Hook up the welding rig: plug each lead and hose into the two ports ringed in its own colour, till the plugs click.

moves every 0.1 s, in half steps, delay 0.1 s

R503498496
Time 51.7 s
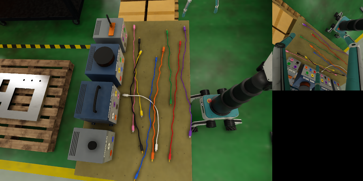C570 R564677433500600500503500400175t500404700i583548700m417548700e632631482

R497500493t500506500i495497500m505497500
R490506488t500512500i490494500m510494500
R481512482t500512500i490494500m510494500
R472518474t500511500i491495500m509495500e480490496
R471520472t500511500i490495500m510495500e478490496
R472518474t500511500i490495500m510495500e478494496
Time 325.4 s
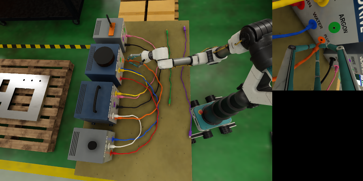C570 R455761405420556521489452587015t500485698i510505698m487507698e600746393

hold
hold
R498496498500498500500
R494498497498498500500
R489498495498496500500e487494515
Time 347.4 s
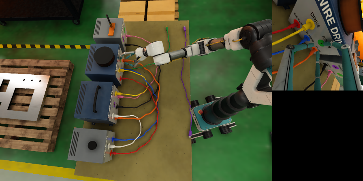C570 R452745396424563514481457588039t500478699i529517700m481511700e589738407

R564536474496478496500i491495499e572496535
R559544468495472494500
R555546466493470495500
R549542469493472495500
R540532474496478496500
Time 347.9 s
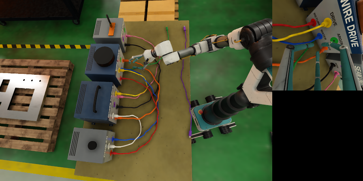C570 R466754389425566498463461585032t500478699i520511699m481511700e603737413

R528522481498484498500
hold
hold
R504500498
hold
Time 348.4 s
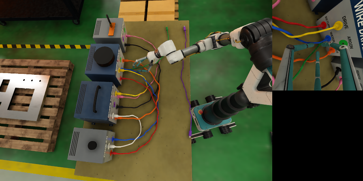C570 R469757386426567492457462582032t500478699i520511699m481511700e607736416

hold
R494504503499500494500t500501500i499499500m501499500
R485510510501502488500t500505500i496498500m504497500
R470520519502504480500
R462526524501506474500t500502499i497498499m503498499
R464532524502504476500t500507498i490494497m510495497
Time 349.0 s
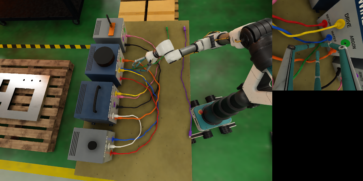C570 R465761389432573493455466583023t500483699i516509699m484509699e599734417

R472534517502504480500t500500501i499499500m501500500
R481534510t500499501
R488534503t500499501i502501502m498501502
R494528501t500505500i497499501m503499501e496500500
R496520500t500505500
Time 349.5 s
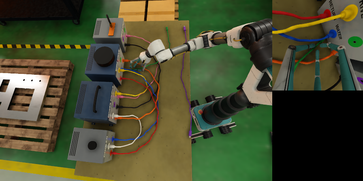C570 R461768392439579495454469583018t500484699i514508699m487507699e592733416

Rt500505500i496497500m504498500
R500506498t500502499i498498499
R500504498t500507498i491495497m508495497
Rt500501500i498499500m500499500
Rt500506498i493496497m507496497
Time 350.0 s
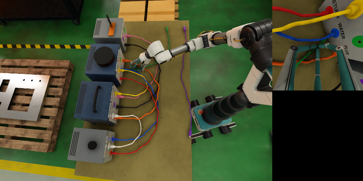C570 R461770392439579496454469583002t500491699i505503698m493504699e592733417

R502502498t500512496i487493495m515491494
R512498499498498504500t500515494i482490491m519488491
R522492500497498508500i485491493
R538486502497498512500
R551482503497500514500t500513495i487492494m517488492
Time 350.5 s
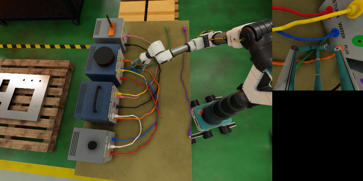C570 R463770392437578495454468583000t500493698i502501697m495505698e596734417

R557474508497500514500m516489492
R558466514500500516500i487493494
R554454521499500514500t500512496i488493495m515489493
R549448527499500514500i488494495
R544450540499500510500t500511496
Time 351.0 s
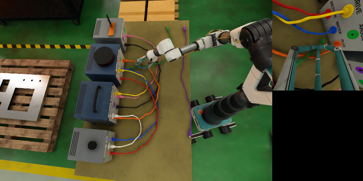C570 R473763395430571494457465583000t500493698i502501697m495505698e611734420

R539462550499500508500i489494495m514490493e556472535
R533476565500500504500t500509497i491495496m512491494
R529492573500500500500i492496497m511491495
R524500576502500496500t500508497m511492495
R522508574501500494500i493496497m510492495
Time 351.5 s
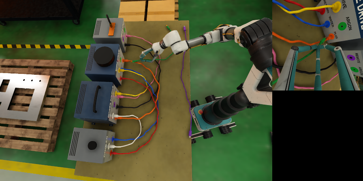C570 R479758407427568493459464584000t500493698i503501697m495505699e621728427

R516520559501500492500t500507498i493497498m509492496
R513532545501502490500i494497498m509493496
R509542529501502488500
R506548521503502486500t500506498i495497498m508493496
R505544514503500488500t500505498i496498498m506494497
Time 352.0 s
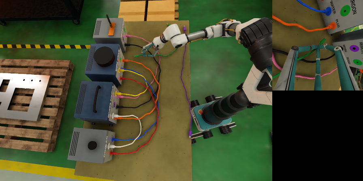C570 R482765418433574494457467584000t500493699i503501698m495505699e622724430

R503534510501500490500t500504499i497499499m505495498
R502520504t500500499i502502500m501498499
R502508502500500496500t500492500i510506501m492503500
Rt500486501i515509502m486506501
Rt500486502i513508502m485507501
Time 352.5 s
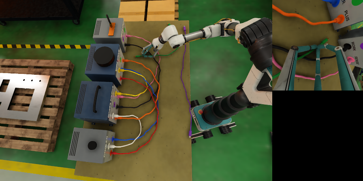C570 R483770419436577495455468584008t500488698i509505698m492506698e620724431

Rt500492501m488505501
Rm492503500
Rm494502500
Rt500498500m495501500
R502498498
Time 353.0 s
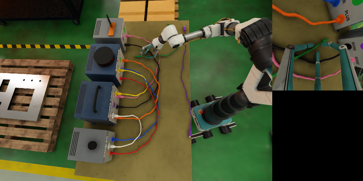C570 R483770419436577495455468583033t500478699i519511700m479513699e620724431

R502496498m497500501e501492508
R502488498500500504500t500498501m497499501
R502480498501500506500t500502500i495497499m502498500
R501468494499500512500t500508498i490494497m509495498
R499458490499500514500t500501500i501501500m503499500
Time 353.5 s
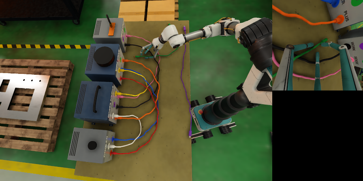C570 R483768419434575495456467583027t500480699i515508699m481511699e621723431

R496454478498500516500
R493452471500500516500
R493458469499500514500
R493466471499500510500
hold
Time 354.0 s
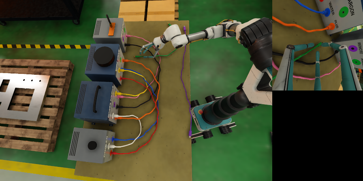C570 R481760415428569494459464584031t500478700i519511700m481511699e623726428

hold
hold
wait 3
R500498498
R500498496
hold
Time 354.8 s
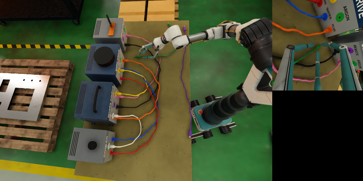C570 R480758413426567494460464584031t500478700i519511700m481511699e623727427

hold
hold
R492506505501504506500
R481514510501510514500
R464528520500520522500
R454536523501524528500
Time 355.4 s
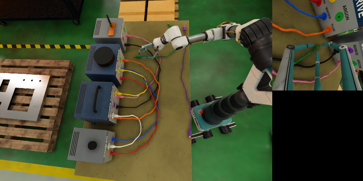C570 R478759415424564496464462585031t500478700i519511700m481511699e623731422

R456542519501522526500
R467544513502516520500
R480540506501510512500
R490538503t500503500i497498500m502499500
R496530500t500506500i495497500m504498500
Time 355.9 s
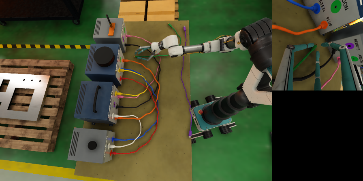C570 R470768419415553506480458588030t500478700i519511700m481511699e622741407

R500524500
R502514500t500506500i495497500m504497500
R502510498t500504500i495497500m504497500
Rm503497500
Rt500505498i493496497m506495498
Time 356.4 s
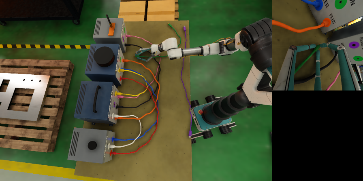C570 R470771419415552507481457588014t500488699i511506700m488509700e622742405

R502506500t500511497i487493495m513490495
Rt500513495i485491493m516488493
R502500500t500512496i488493495
R502494500t500510497i490494496m513489495
R502480500t500509497i491495496m511490495e498492516
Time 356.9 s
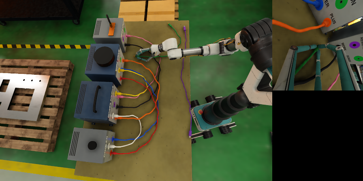C570 R470771419415552507481457588009t500490699i507504698m490509699e622742405

R502464500t500508497i492495497e496488522
R502440498t500505499i497498499m506494498e495486529
R502424498t500504499i498499500m505494498e491484533
R502424498e491484531
R502434498i498499500m504495498e491486527
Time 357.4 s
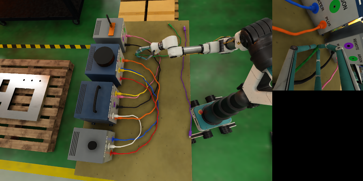C570 R470762419415553507481458589010t500488699i508504698m489509699e621739410

R502456498t500504499e494490519
Ri499500499e497494512
Rt500503499m503496498
Rt500503499i501501500m502497499
hold
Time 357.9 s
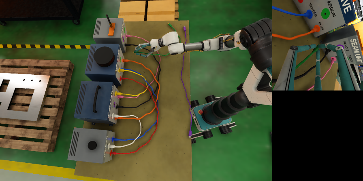C570 R469756419415553507481458589011t500488699i508504698m488509699e620738412

Rt500505499i498499500m505495499
R501494494i497498499m506495498
R496486484500500498500
R488474465500498496500i498499500
R478462442497496494500t500504498i499499500m505496498
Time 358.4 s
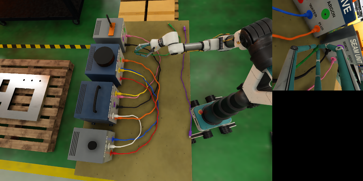C570 R469755418416553507480458589010t500488700i507504698m489509700e618739412

R468450423495494492500t500503498i501500500m503497498
R463444409493494491500t500502499i501500500m503497499
R457444412493494491500m502497499
R454452424495494492500t500505499i497499499m506495498
R454468446t500506498i495498499m507494497e426490501
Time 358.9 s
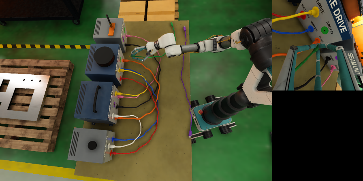C570 R462746402418558502475462589011t500488699i508504698m488509700e603739410

R455484470498496496500i496498499
R461494488t500504499i498499500m505495498
R470498497
R480500498
Ri499500500
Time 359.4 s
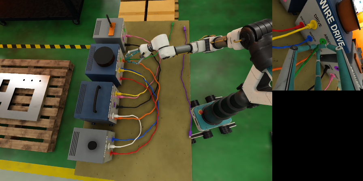C570 R453744397420560499472464589010t500488699i508504698m489509700e594737410

Rt500503499i500501500m503496498
Rt500502499
Ri501501501m502497499
Ri500501500
Rt500505499i497499499m505495498
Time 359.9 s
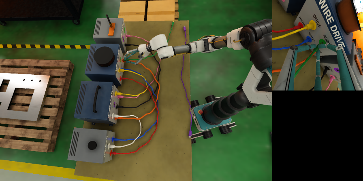C570 R452744397420560499472464589011t500488699i509504699m488510700e593737410

Rm506495498
R504496500
Rt500504499
Ri498499500
Rt500503499i499500500m504496498
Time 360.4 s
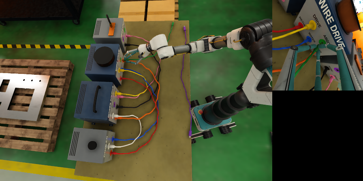C570 R453744397420560499472464589010t500489699i508504698m489510700e593737410

Rt500502499i500501500m503496498
Ri500501500
Rt500501500i501501501m502497499
Rt500503499i498500500m504496498
Rt500504499i497499499m505495498
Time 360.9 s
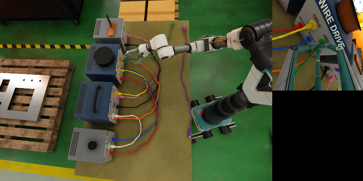C570 R453744397420560499472464589012t500488700i509505699m489510700e593737410

hold
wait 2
Rm505496498
hold
Ri498499500
hold
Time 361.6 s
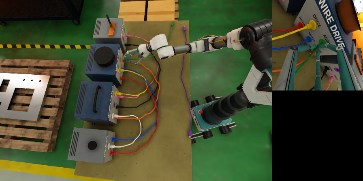C570 R453744397420560499472464589011t500488699i508505698m489510699e593737410

hold
Rt500503499i499500500m504496499
Rt500502499m503497499
Ri501500500m502497499
Rt500501500
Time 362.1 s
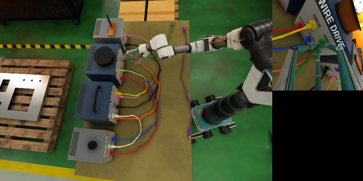C570 R453744397420560499472464589011t500488699i509505699m489510700e593737410

Rt500502500
Rt500504499i496499499m505495498
Rt500505498
Rt500504498i498500499m504496498
Rt500502499i499500500m503497498
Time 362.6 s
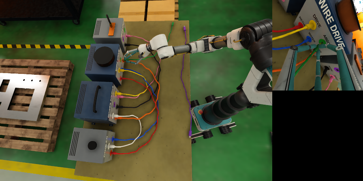C570 R453744397420560499472464589011t500488699i508505698m489510700e593737410

Ri499499500
Rt500504499i497498499m506495498
Rt500507498i494496498m509494497
hold
Rt500506498i495497498m508494497
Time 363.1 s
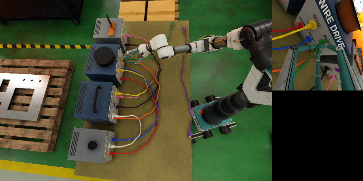C570 R453744397420560499472464589010t500489699i508504698m490510699e593737410

Rt500505499i497499499m506495498
Rt500504499m505495498
Ri498500499m504495498
hold
Rt500503499i499500500m504496498
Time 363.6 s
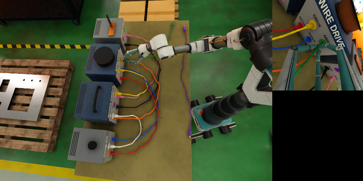C570 R453744397420560499472464589010t500489699i508505698m489510700e593737410

hold
hold
Rt500506498i495497498m508494497
Rt500508497i492495497m511492496
hold
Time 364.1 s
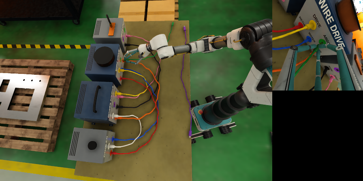C570 R453744397420560499472464589010t500489699i508504698m490510700e593737410

Ri492496497
Rm510491495
hold
hold
hold
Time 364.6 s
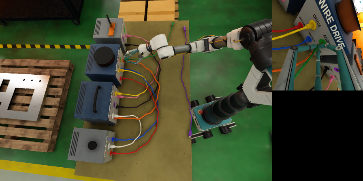C570 R453744397420560499472464589009t500489699i507504698m490509699e593737410

hold
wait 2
R502496498500506500500
R502494496500510500500
R501494492500518500500
R499494492502520500500
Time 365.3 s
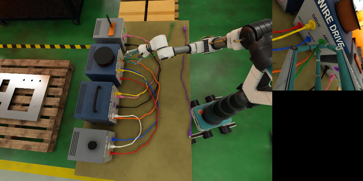C570 R452743397420560504478464591009t500489699i507504698m490509699e592739408

R499496492502518500500
R498494496500512500500
R500496498500508500500
hold
Ri493498498m509490496
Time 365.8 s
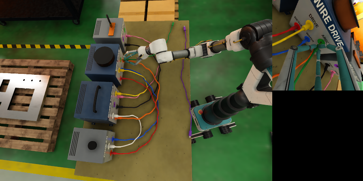C570 R452743397420560510485464592009t500489699i507504698m490509699e590741402

hold
hold
hold
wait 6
R500498498
R498498498
